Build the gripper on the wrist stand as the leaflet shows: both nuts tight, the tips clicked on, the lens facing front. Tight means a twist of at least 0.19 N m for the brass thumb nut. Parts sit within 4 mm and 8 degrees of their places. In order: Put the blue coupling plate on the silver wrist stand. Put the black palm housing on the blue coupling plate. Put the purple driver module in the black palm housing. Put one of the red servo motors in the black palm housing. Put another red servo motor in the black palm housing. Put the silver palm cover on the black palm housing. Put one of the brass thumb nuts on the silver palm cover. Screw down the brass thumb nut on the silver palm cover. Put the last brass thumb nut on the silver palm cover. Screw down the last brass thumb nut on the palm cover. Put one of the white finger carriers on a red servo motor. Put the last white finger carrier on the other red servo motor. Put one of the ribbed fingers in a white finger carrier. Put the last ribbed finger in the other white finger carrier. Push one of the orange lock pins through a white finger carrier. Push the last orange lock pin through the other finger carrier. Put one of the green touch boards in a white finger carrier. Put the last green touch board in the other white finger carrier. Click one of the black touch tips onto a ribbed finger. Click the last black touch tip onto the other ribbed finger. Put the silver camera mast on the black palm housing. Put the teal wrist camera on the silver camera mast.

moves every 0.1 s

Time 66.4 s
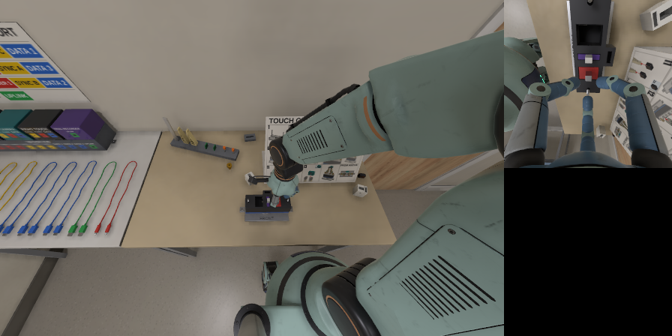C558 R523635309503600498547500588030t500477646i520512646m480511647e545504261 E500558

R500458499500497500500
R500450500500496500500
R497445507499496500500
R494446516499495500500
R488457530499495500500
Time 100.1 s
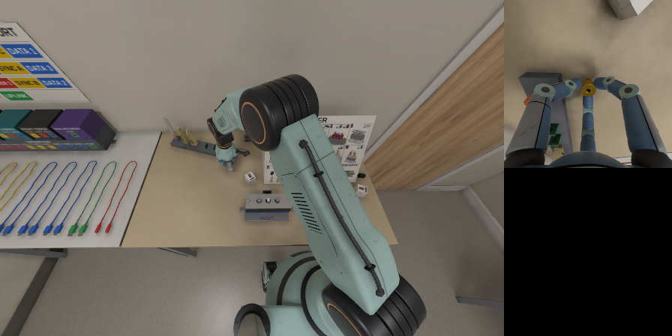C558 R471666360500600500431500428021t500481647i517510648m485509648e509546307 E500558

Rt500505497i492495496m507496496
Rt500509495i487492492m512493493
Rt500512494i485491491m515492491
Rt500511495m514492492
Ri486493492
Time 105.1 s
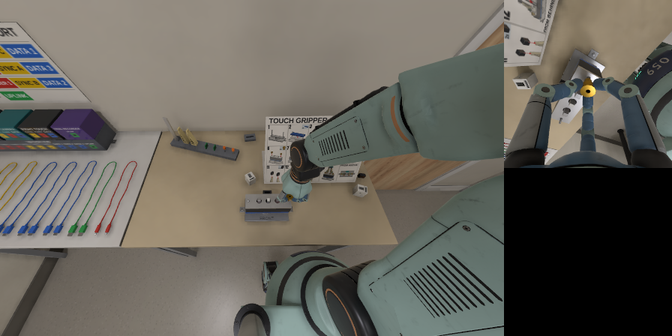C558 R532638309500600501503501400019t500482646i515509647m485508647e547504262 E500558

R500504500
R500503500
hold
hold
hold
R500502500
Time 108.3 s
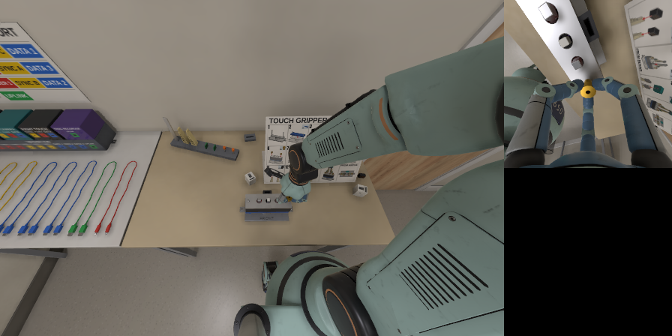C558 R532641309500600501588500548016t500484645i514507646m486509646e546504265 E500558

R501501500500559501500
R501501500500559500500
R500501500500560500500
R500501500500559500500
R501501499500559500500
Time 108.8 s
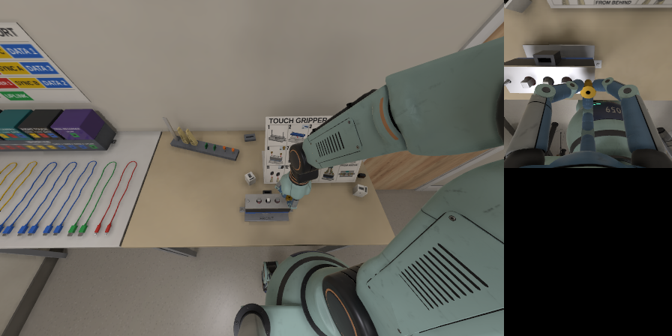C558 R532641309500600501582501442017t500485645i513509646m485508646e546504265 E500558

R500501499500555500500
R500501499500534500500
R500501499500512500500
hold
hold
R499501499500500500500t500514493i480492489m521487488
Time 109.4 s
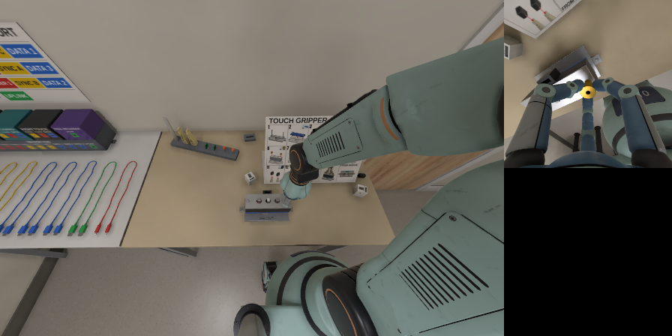C558 R532641309500600501551501414017t500485645i513509646m485508646e546504264 E500558

R499501499500497500500t500499500i499500500m501500500
R500500499499478500500t500498500i501501500m498501500
R499499500499456500500t500496500i503502500m497502500
R499500500499446500500t500492500i507504500m493504500
R500500500500445500500t500491500i509504500m493505500
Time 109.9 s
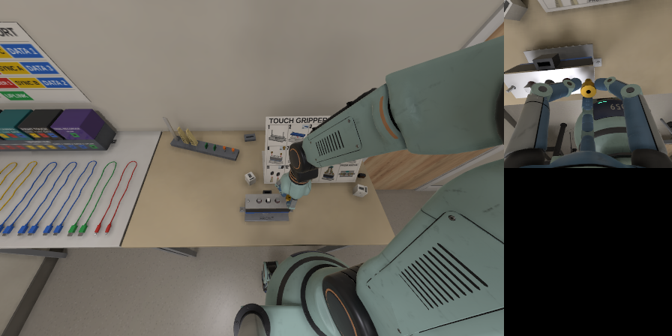C558 R532640309500600500588500452026t500479646i517511646m481510646e546504265 E500558

R500500500500445500500t500494501i507503500m495504500
R500499500500444500500i503501500m498502500
R500500500500444501500
R500500500500445501500
R500500500500444500500
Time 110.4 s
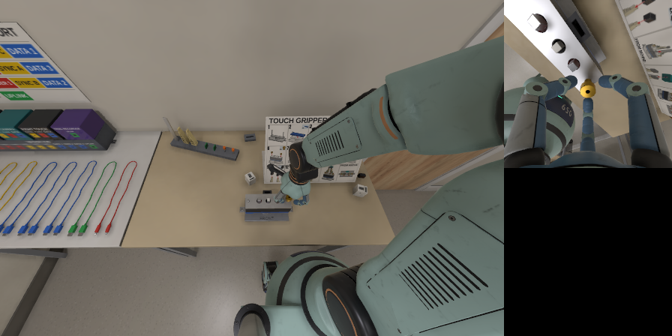C558 R532640309500600500586500551039t500473647i524514646m476514646e546504265 E500558

R500500500500444500500
R500500500500444501500
R500500500500444501500
R500500500500445500500
R500500500500445500500
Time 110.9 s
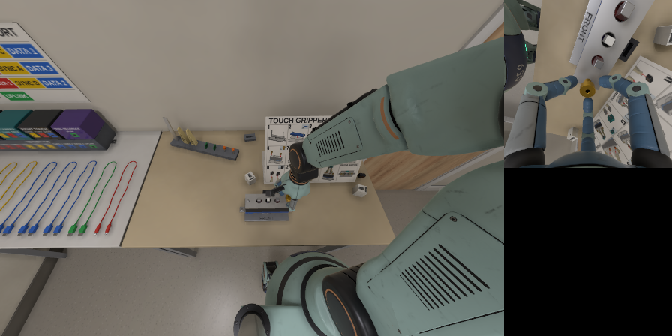C558 R532640309500600500499500600039t500473647i524514646m476514646e546504264 E500558

R500500500500445500500
R500500500500445500500
R500500500500445500500
R500500500500444500500
R500500500500444500500
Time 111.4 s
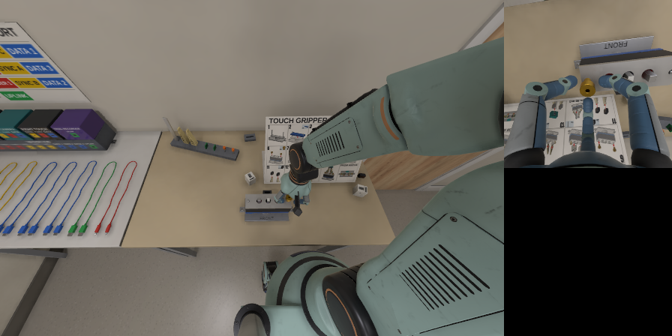C558 R532640309500600500413500549039t500473647i524514646m476514646e546504264 E500558

R500500500500445500500
R500500500500445500500
R500500500500444500500
R500500500500445500500
R500500500500445500500
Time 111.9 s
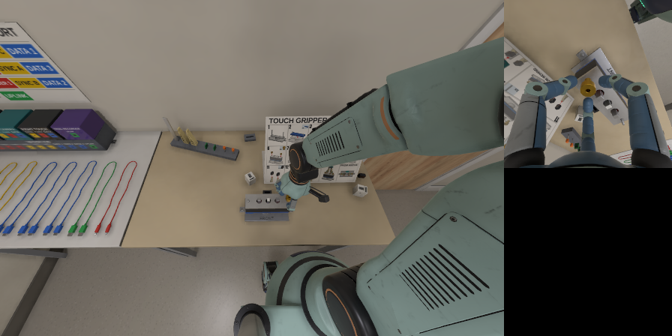C558 R532640309500600500414500450039t500473647i524514646m476514646e546504264 E500558

R500500500500445500500
R500500500500445500500
R500500500500445500500
R500500500500449500500t500506500i496497500m505497500
R500500500500469500500t500512500i490494500m510494500
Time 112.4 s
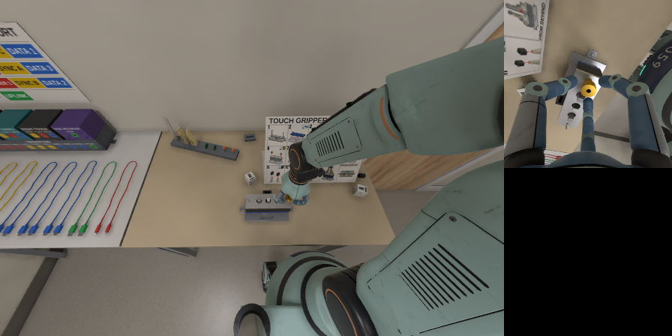C558 R532640309500600500498500400037t500474647i523513646m477513647e546504264 E500558

R500500500500494500500t500512500m510494500
R500500500500522500500t500505500i493496500
R500500500500544500500t500508496i490495495m510494495
R500501500500553500500t500519488i476487483m523486483
R500501500500555500500t500529480i465481470m533480471
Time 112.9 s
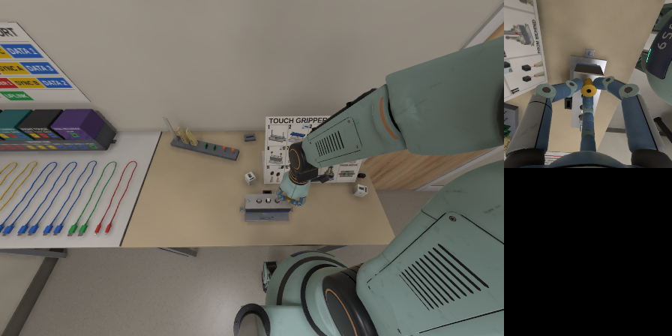C558 R532640309500600500455500411018t500483646i516508646m486508646e546504265 E500558

R500500500500556500500
R500499499500555500500m532483473
R500499499500556500500
R500499500500556499500i467480472
R499499500500555499500
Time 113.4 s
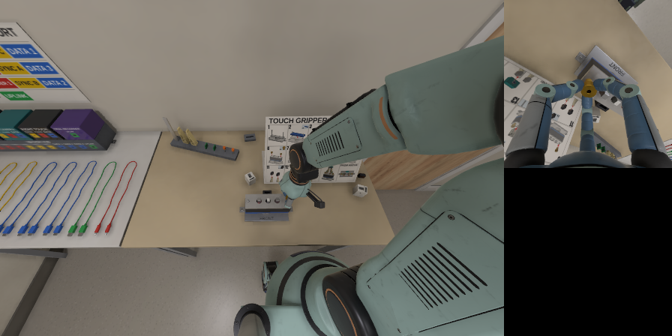C558 R532641309500600500400500494016t500485645i515509645m486506645e546504265 E500558

R499499500500555500500
R499499500500556500500t500527483m533485474
R499499500500556500500
R499499500500555500500
R499499500500555500500
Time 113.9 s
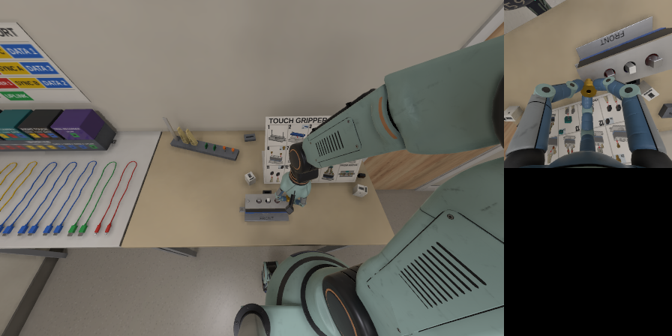C558 R532641309500600500444500583016t500484645i515509645m486506645e546505265 E500558

R499499501500555499500
R499499501500555499500
R499499501501555500500
R499499501501555500500
R499499502500556500500i468479472m533486474
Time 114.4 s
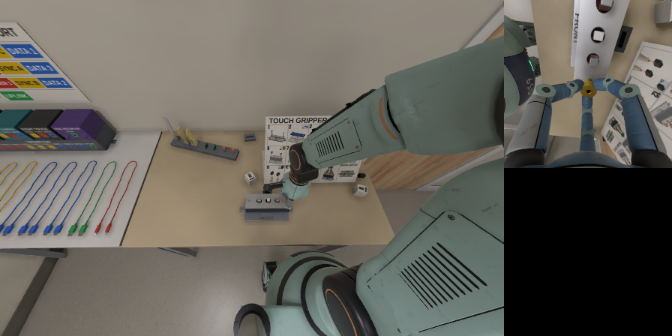C558 R532641309500600500543500590016t500484645i515509645m486507645e546504265 E500558

R499499502500555500500
R499499502500555499500
R500499502500555499500
R500499502501555500500
R500499502501555500500
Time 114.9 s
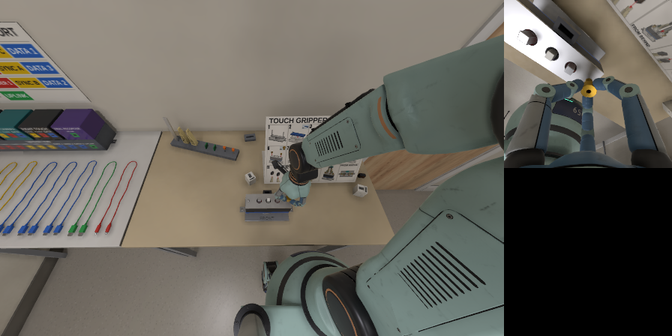C558 R532641309500600500600500509017t500484645i516508645m486507645e546504265 E500558

R500499502500555499500
R501499502500554499500
R501499501500554500500
R501499501501552500500
R501499501500532500500
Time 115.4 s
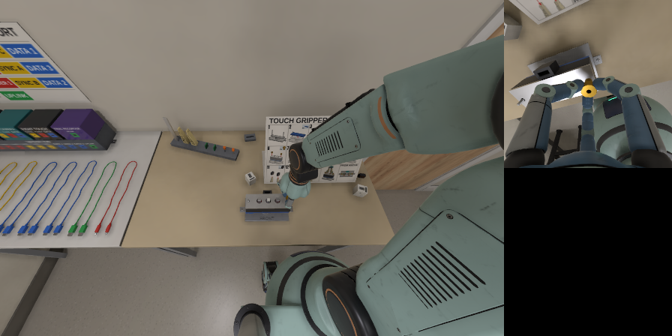C558 R532641309500600500561500420017t500484645i516508645m486507645e546505265 E500558

R501499501500511500500
hold
R501499500500500500500
Rt500521488i473483480m526488482
R501499501500501500500t500507497i490494495m510496495
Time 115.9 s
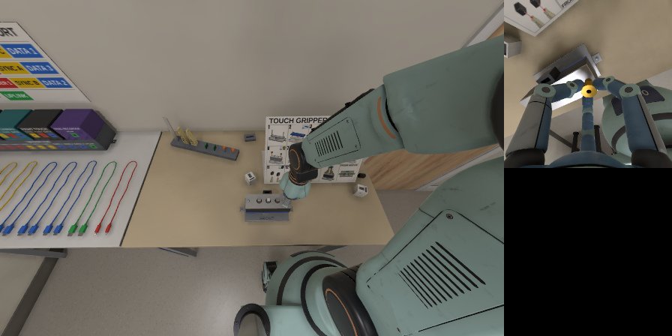C558 R532641309500600500552500414017t500484645i516508646m486507645e546505265 E500558

R501499500500498500500t500499500i501500500m499500500
R501499500500478500500t500497500i502501500m498501500
R501499500500456500500t500496500i504502500m496502500
R501500501500446500500t500492500i507504500m493506500
R500500500500445501500t500492500m493507500
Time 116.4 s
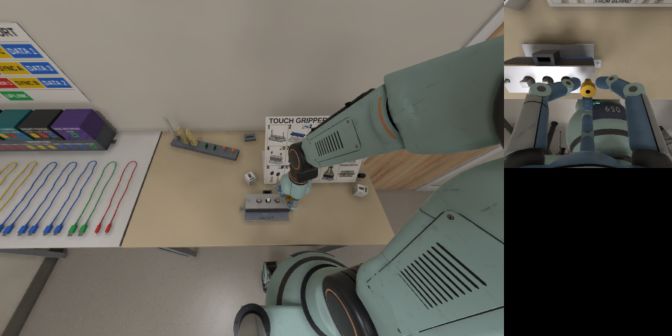C558 R532641309500600500592500462031t500477646i521512646m480511646e546504265 E500558

R500500500500445501500t500495501m495505501
R500500500500444500500t500498501m498502501
R500500500500444500500i500501501
R500500500500445501500
R500500500500444501500
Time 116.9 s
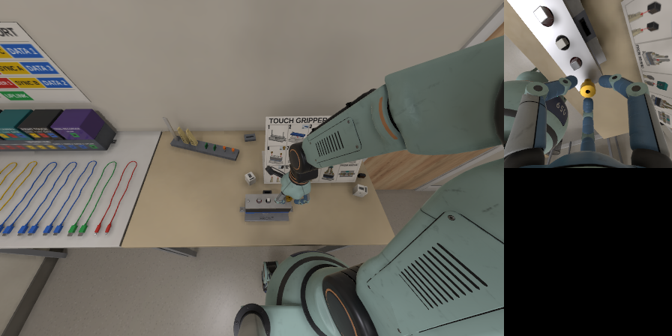C558 R532641309500600500579500561039t500473647i524514647m476514647e546504265 E500558

R500500500500445500500
R500500500500445500500
R500500500500445500500
R500500500500445500500
R500500500500444500500
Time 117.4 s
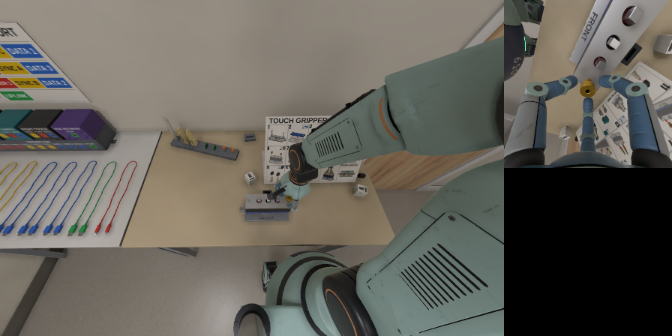C558 R532641309500600501488500599039t500473647i524514647m476514647e546504265 E500558

R500500500499444500500
R500500500499445500500
R500500501500444501500
R500500500500445501500
R500500500500445500500
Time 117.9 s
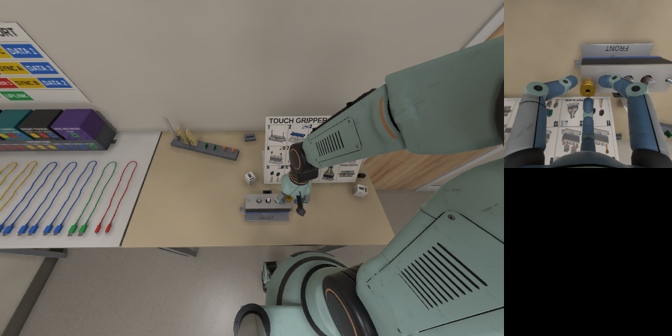C558 R532641309500600500408500540039t500473647i524514647m476514647e546504265 E500558

R500500500500445500500
R500500500500445500500
R500500500500445500500
R500500500500445500500
R500500500500445500500
